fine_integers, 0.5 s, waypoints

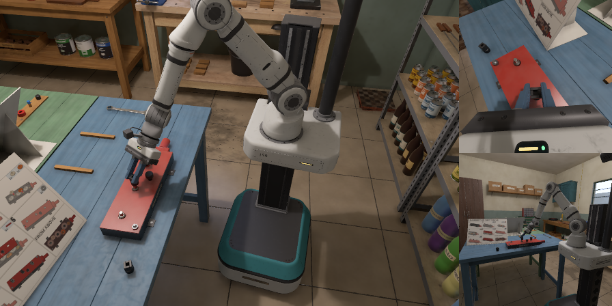R 423 -435 97, 62 -25 -75, -37 -93 1, 21. Base. Camera 1042 67 898, -70 -19 -68, -27 96 1
42312,-43477,9717,27661,-5211,10479,2115,0,0,0

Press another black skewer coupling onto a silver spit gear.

42806,-43752,8717,27679,-5240,10450,870,-28,-1,1
